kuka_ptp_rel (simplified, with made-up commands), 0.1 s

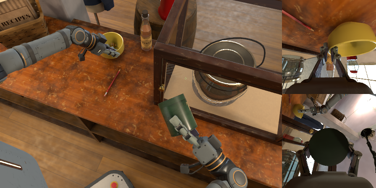R joints 19 -5 52 96 -97 -48, 472 51 245, -11 97 21, -48 -24 84, 82. L joints -6 44 70 69 -39 -35, 492 504 66, 57 -9 -82, 13 99 -2, 8. Torso joints 846. Camera 276 -101 878, 21 40 -89, 83 -56 -5

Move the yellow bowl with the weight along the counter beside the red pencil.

R: PTP_REL {A1 0.06, A2 -0.02, A3 -0.10, A4 -0.03, A5 0.02, A6 -0.02}
R: GRIP(72.8)
L: PTP_REL {A1 0.34, A2 -0.31, A3 -0.51, A4 -0.06, A5 -0.01, A6 -0.40}
L: GRIP(39.7)
